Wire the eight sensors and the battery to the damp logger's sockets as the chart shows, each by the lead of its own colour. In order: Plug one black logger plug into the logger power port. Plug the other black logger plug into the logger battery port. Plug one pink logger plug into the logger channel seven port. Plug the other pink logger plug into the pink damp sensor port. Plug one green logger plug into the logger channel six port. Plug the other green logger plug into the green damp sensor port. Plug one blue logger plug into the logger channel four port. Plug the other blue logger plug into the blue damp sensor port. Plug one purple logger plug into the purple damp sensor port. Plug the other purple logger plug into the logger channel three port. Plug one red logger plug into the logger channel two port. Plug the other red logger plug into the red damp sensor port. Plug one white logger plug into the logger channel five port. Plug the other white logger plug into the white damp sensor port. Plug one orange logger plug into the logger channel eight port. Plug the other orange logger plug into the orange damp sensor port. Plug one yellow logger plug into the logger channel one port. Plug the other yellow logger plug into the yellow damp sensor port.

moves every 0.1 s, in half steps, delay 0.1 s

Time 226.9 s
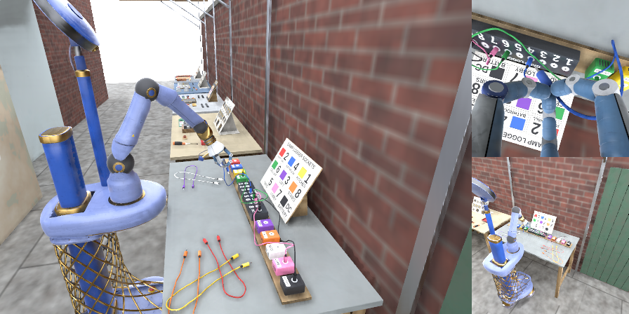C522 R486651585551586496514496599002t500491631i510503633m493502634e409546543

R494504617537524497500
R498510616539524499500
R504514615539524499500
R511520614538526501500
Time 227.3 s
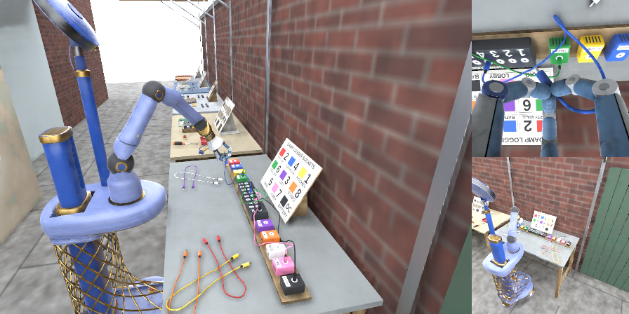C522 R485652614553584511534467588002t500491631i510503633m493502634e414552556

R515526613540526502500
R522532606540526502500
R528536599540524504500i481492484
R536540586532518504500e531560551
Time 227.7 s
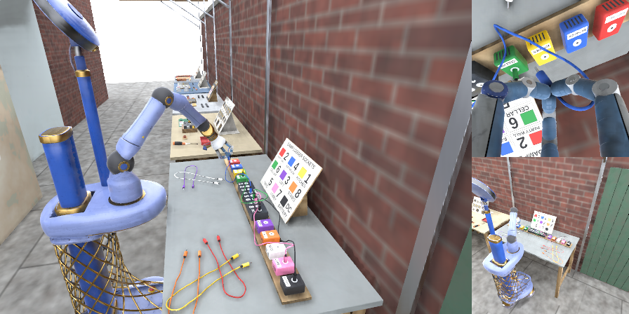C522 R488658639554580524551446566001t500491631i510503633m493502634e419562570

R539542575524512503500e532564545
R538538556516508501500e528558536
R533532539e521548527
R524522523504500499500e515534517
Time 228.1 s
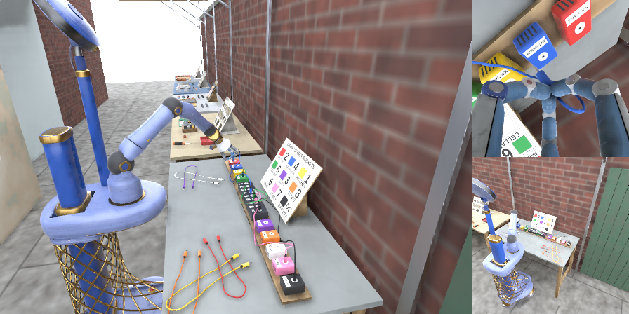C522 R496667654555578530559438552001t500491631i510503633m493502634e426575578

R516512513e508520510
R509504506e503508505
Re502502502
R500500498500500498500
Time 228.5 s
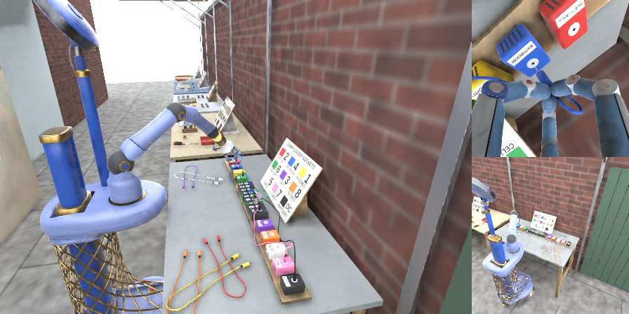C522 R499669657555577532559438551001t500491631i510503633m493502634e427578579

hold
hold
R504502499503500496500
R507506497507500495500
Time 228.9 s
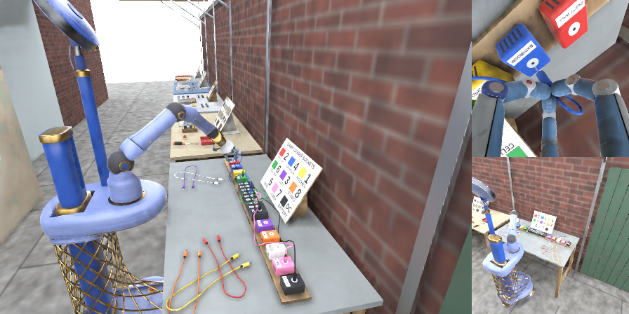C522 R499669657555577532558437551001t500491631i510503633m493502634e426577579

R505508497507500495500
R503510496507500495500
R500512498
R500510500
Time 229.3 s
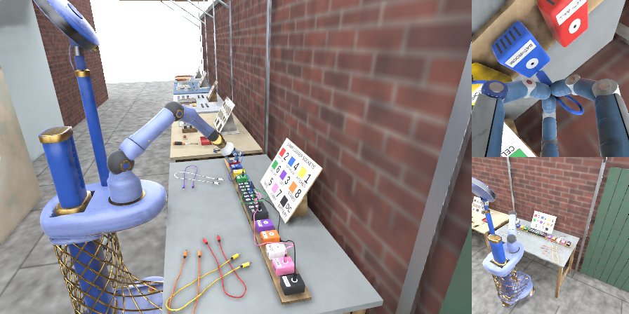C522 R500672656558573536556432548001t500491631i510503633m493502634e423577583

R500510500
R500510498
R500506498
R500506500
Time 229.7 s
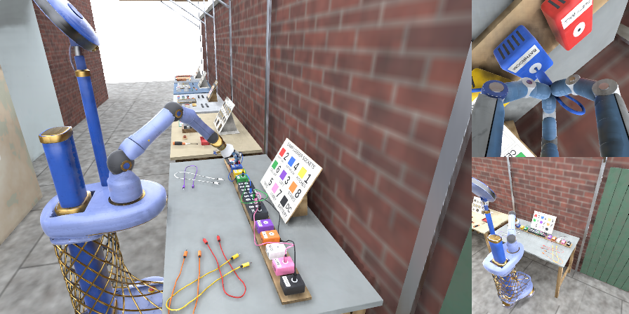C522 R500674656558573536556432548001t500492631i510503633m493502634e422578584

hold
Rm521490482
hold
hold
R502504500
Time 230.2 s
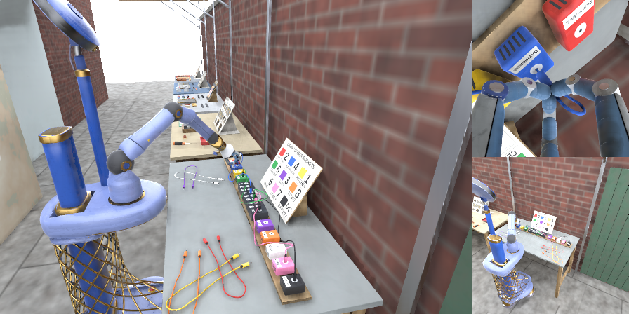C522 R500674656558573536556432548001t500492631i510504633m493502634e422578584

R502508498
R502512498e506508499
R502516500
R500516500
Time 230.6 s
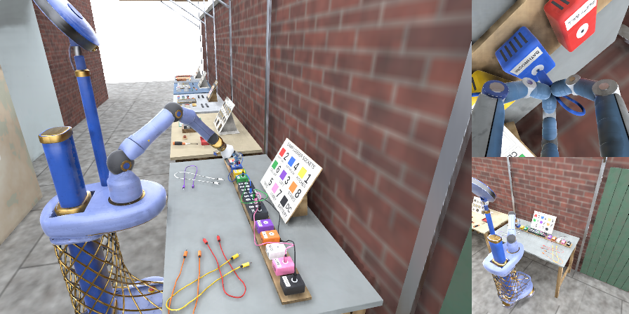C522 R500675656558573536556432548001t500492631i510504633m493502634e423579584

R500520500
R502522500
R502522500
hold
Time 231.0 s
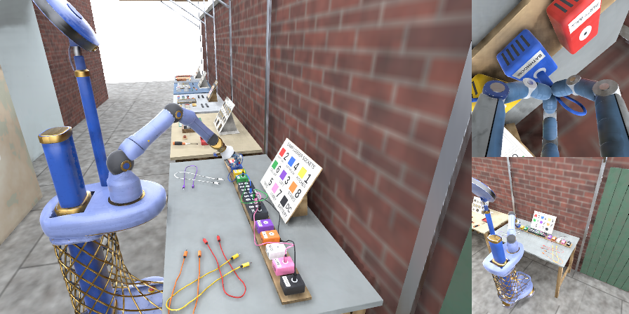C522 R500677656558573536556432547001t500493631i510505633m493503634e422580585

hold
R500504500
R498498500t500510493
R498496500t500506495i486494489m515492487
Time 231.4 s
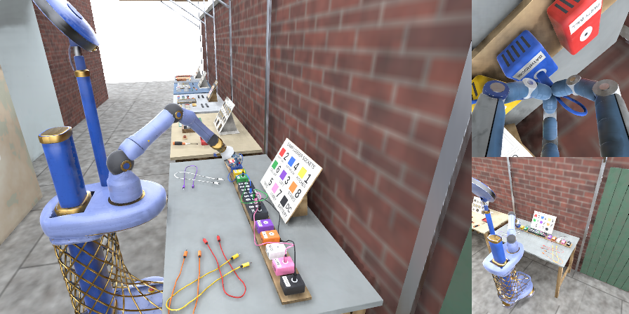C522 R500676656558573536556432548001t500492631i510504633m493503634e422580585

Rt500498499i495499495m503499494
Rt500493501i502503499m494504498
Rt500493502i503504500m493506499
Rt500495502i504505500m493506500
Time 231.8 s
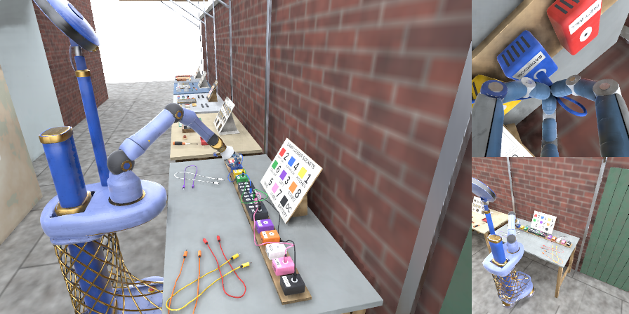C522 R500676656558573536556432548006t500488631i511505632m491504632e422579585

Ri503502501m497503501
Ri501501500m499500500
Rt500497500i502501500m498501500
Rt500495500i504502500m496502500
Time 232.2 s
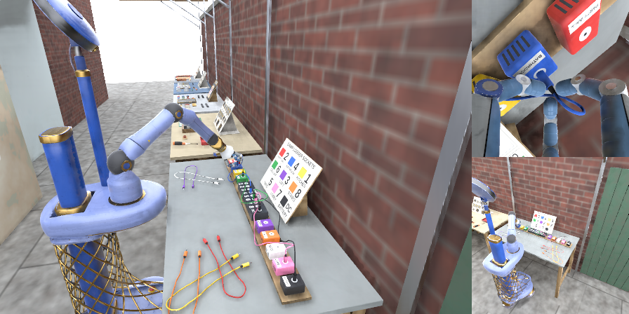C522 R499676656558573536556432548016t500484633i514508633m486508632e422579585

Rt500495500
hold
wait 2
R500498500
R498492500
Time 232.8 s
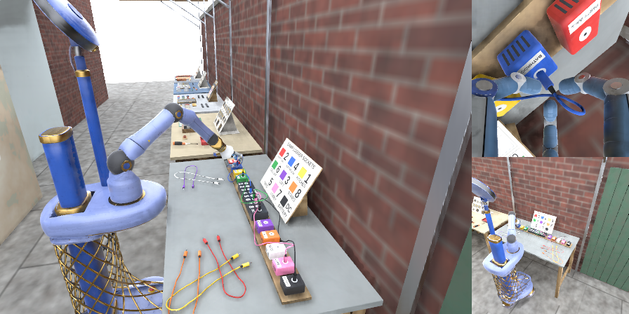C522 R499676656558573536556432548025t500479633i518510633m482510633e422579585

R494484497
R487472491498498500500
R478460488494498501500
R465446483485496501500
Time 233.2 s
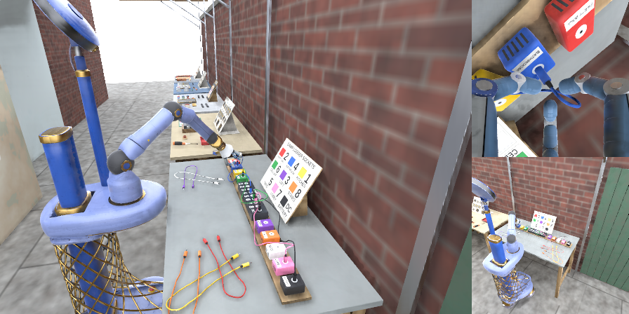C522 R498671655558573535555433549025t500479633i518510633m482510633e421574582

R452440476477492504500
R436438471466488506500
R424442469458484508500
R415450467451480511500
